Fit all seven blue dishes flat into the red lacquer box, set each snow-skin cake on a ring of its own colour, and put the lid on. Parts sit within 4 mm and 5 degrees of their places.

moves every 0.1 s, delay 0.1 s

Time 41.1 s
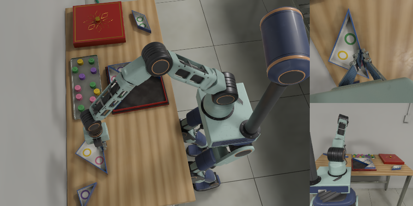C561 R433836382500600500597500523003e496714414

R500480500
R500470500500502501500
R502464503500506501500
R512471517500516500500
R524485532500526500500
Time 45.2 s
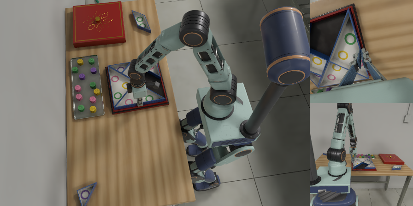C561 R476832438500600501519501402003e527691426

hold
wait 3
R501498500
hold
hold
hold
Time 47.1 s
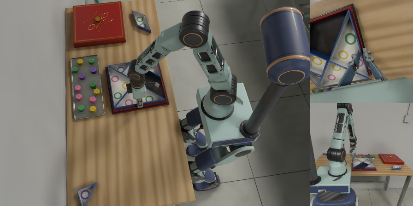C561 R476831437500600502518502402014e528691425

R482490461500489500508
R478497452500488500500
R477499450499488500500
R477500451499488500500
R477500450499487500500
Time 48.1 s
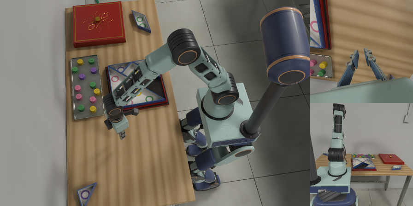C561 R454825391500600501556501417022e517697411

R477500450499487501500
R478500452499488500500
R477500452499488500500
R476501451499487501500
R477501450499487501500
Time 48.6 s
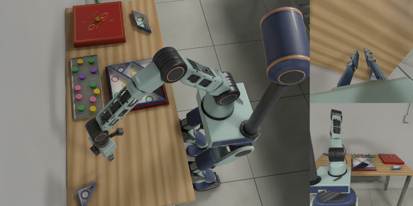C561 R441825365500600501574500432022e505707400

R478500451500488500500
R477500451500488500500
R478502453499488501500
R478503454499488501500
R482505464499490501500
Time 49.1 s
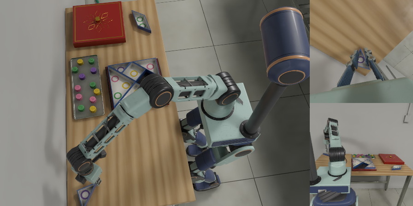C561 R428825338501600501588500452022e495726386

R488507475499493501500
R493503488
R497501496
hold
hold
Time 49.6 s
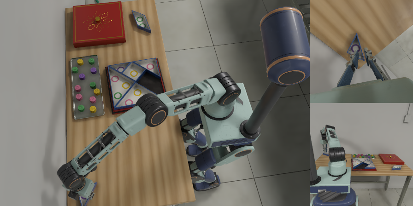C561 R423827327500600500592500462022e491740378

R500507502
R500514504
R500515503500499500500
R500512501
R500510500
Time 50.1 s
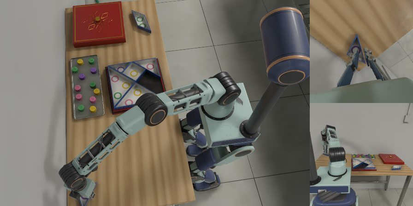C561 R423832328500600500593500462022e491740379

R500510500
R500507500
R500503500
R500501500
hold
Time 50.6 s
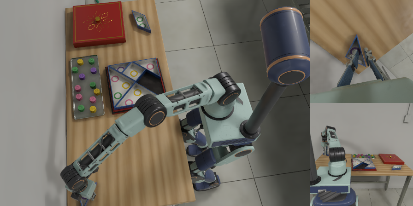C561 R423836328500600500593500462022e490742379

hold
R500500500500500500478
hold
hold
hold
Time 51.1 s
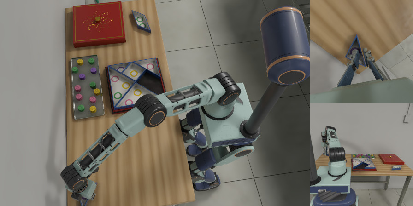C561 R423836328500600500593500462017e490742379

hold
hold
R500497500
R500485500
R501472502
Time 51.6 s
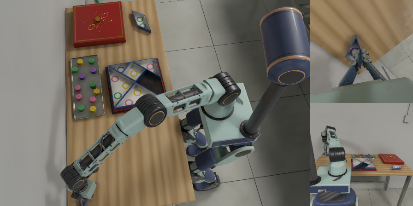C561 R423836328500600500593500462003e490742379

R505468512500498500500
R511472525500496500500
R516480538500494500500
R520488546500494500500
R521495550500495499500
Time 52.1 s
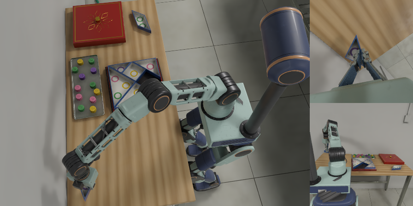C561 R426823335499600500594501466003e495725387

R522498552501495499500
R522500551501494499500
R522500551501494499500
R522499551501494499500
R521500550501495499500
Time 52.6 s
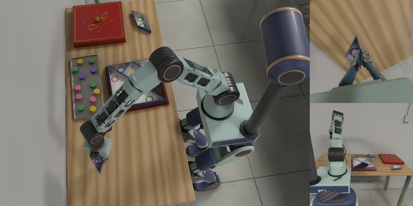C561 R438821363499600500597501477003e505707405

R522500551500495500500
R522499552500494500500
R522499552501494499500
R521500552501495499500
R521500551501495499500
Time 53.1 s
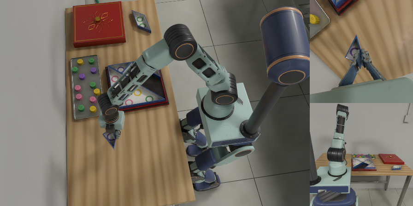C561 R452821393499600499599501488003e517697419

R522499551501494500500
R522500550501494500500
R522500551501495499500
R521500552501495499500
R521499551500494500500
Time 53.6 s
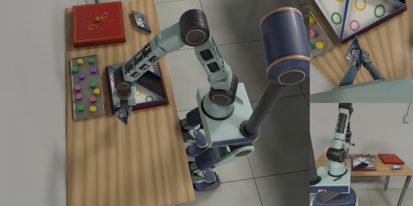C561 R463821418499600500600501498003e528691428

R522499552500494500500
R522500551501495500500
R522500551501495499500
R522500551501494499500
R521501551501494500500
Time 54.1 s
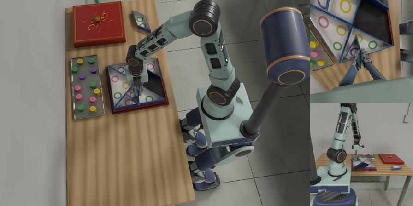C561 R475821446500600499600500508003e537689435

R520503548501495500500
R517505539501496500500
R511507526501497500500
R505505513
hold
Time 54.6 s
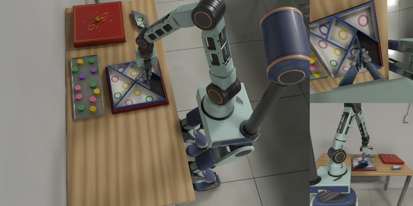C561 R486823470500600499598500518003e540689443

hold
hold
R500500500
R502502499
R503504498
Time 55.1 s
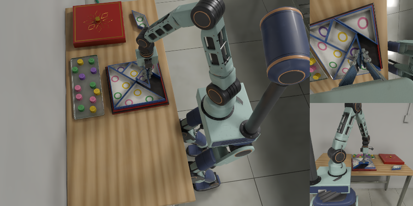C561 R486824472500600500598500518003e539690443

R503504498500500499500
R501504499
R500505500
R500506500
R500505499
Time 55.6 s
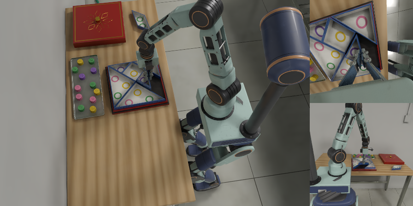C561 R487826471501600500598499518003e538690444

R500505499
R500505500
R500505500
R500505500
R500506500
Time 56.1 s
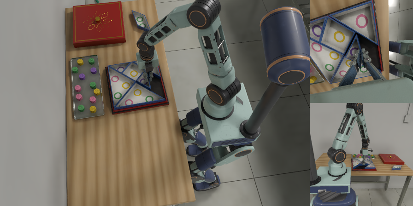C561 R487829471501600500598499518003e536691445

R501506500
R501505500
R500504501
hold
hold
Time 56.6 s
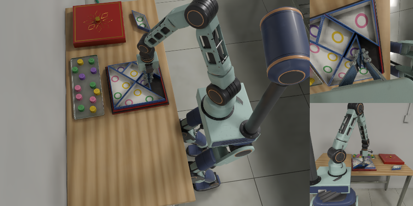C561 R487832471501600500598499518003e535693447

hold
R497500500
R495501500
hold
R499501500500500500510
R500501500500500500508
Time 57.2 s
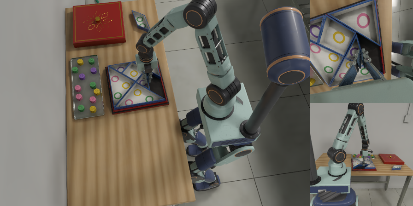C561 R486833471501600500598499518003e534693447

hold
hold
R500498500
R500488500
R502479498
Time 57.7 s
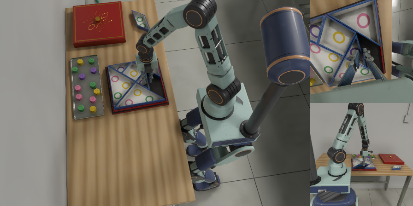C561 R486833471501600500598499518014e534693447

R511480488500496501500
R520489478500492501508
R519499480500492500500
R512505487500495500500
R506506493499497500500
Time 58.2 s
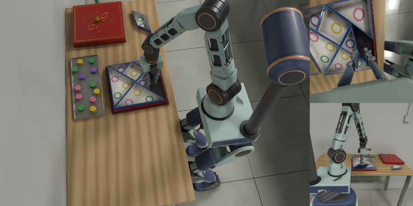C561 R492825465500600501597500526021e543688439

hold
R500500500
hold
hold
B499498500
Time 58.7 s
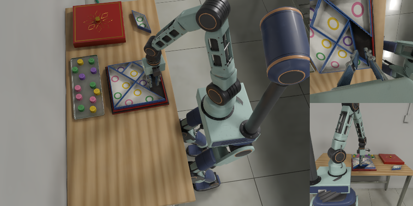C561 R494827462500600500596500529022e543688439

B499496500
B500493500
B500490500
B499487500
B499485500
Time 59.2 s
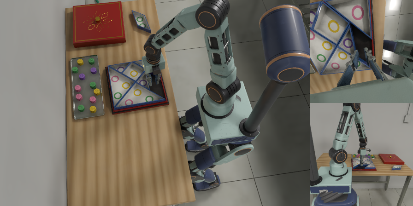C561 R494827464500600500596500529022e543688442

B499482500
B499480500
B499477500
B499475500
B499472500
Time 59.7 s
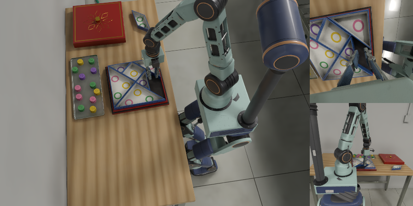C561 R493827475500600500596500529022e542688452

B499470500
B499469500
B499467500
B498465500
B498464500
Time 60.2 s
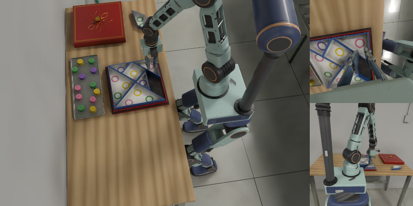C561 R491827492500600500596500529022e540688468

B498464500
B499463500
B499461500
B498461500
B498460500
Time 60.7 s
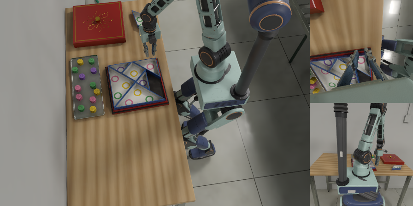C561 R489827512500600500596500529022e539688488

B498460500
B499460500
B498461500
B498461500
B498462500
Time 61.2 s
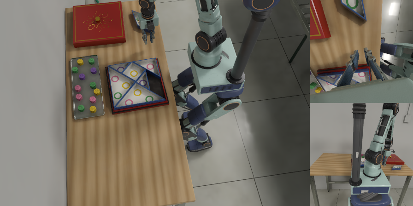C561 R487827534500600500596500529022e537688510

B499462500
B499463500
B499465500
B498468500
B498469500
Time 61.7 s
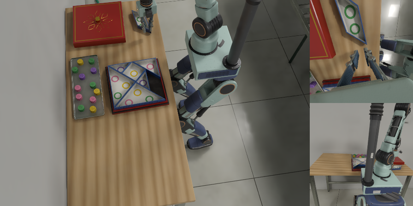C561 R486827554500600500596500529022e535688530

B499470500
B499472500
B499474500
B499476500
B499479500
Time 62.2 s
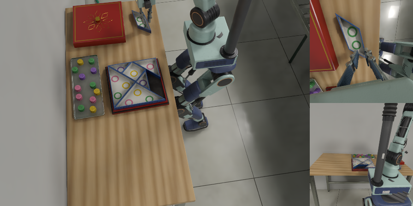C561 R484827569500600500596500529022e534688546

B499481500
B499484500
B500487500
B500489500
B500492500
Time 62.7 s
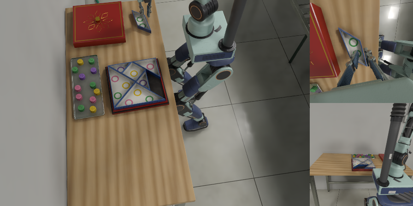C561 R483827579500600500596500529022e533688556

B499495500
hold
hold
hold
hold
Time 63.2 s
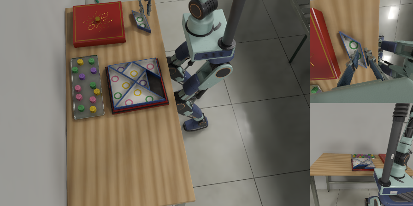C561 R483827581500600500596500529022e533688558

R501508497
R502515494
R502516495
R501513498
R500511499
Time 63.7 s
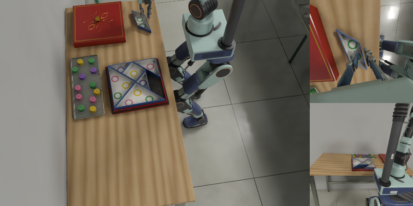C561 R484832580500600500596500529022e530689560

R500509500
R500506500
R500503500
R500502500
hold
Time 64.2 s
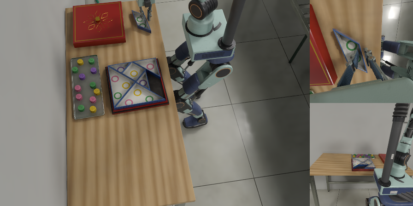C561 R484836580500600500596500529022e526691563

hold
R500499500500500500478
hold
hold
hold
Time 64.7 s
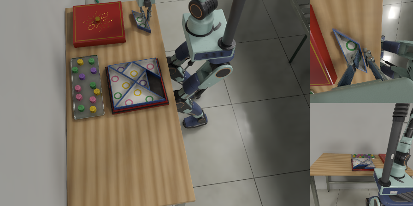C561 R484836580500600500596500529012e526691563

hold
hold
R500499500
R500492500
R500482500
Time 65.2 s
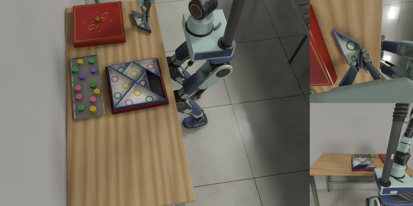C561 R484836580500600500596500529003e526691563

R500472500
R498467496
R490473478500501500500
R482485460
R480494450500501500500
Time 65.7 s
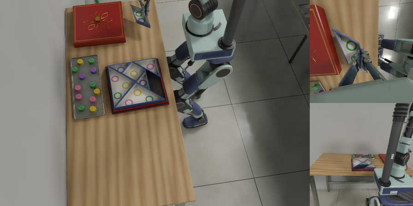C561 R482822576499600500596501529003e535686553

R482497446499501500500
R486499445499502500500
R489500444
R494500445
R498500444498501501500
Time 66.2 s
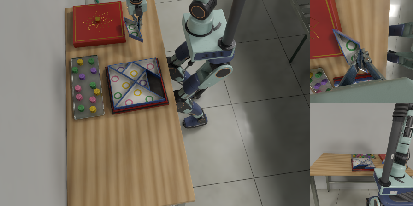C561 R473821548500600501597499526003e532686546

R501500444498502500500
R505500444499502500500
R508500445
R512499445499501500500
R516499447
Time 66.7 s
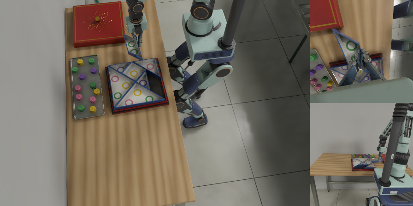C561 R474821517500600501597500524003e529686539

R519500448499501500500
R523500449499502500500
R526500450
R528499453499501500500
R532500454
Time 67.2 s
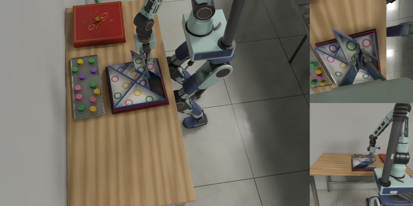C561 R485821489500600501598500521003e528687531

R534502457499501500500
R535503461499502500500
R528505471
R520507481
R510505491499500499500
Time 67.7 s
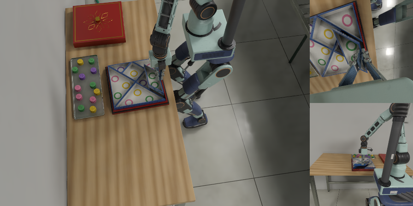C561 R502822467499600501598501519003e527688522

hold
hold
hold
hold
hold
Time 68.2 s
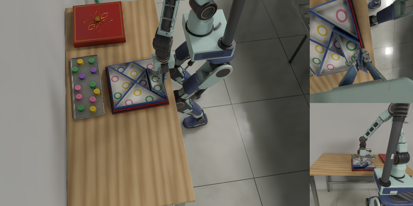C561 R504824465500600500598500519003e526689521

hold
R499500499
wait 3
R500500501
R499501503
R498502505
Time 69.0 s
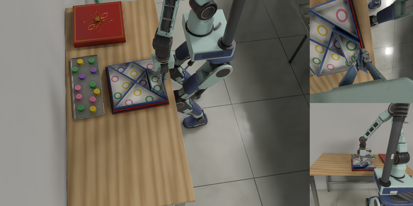C561 R504824465500600500598500519003e526689520

R497502505
R498503503
R499504501
R500504500501500500500
R500504500
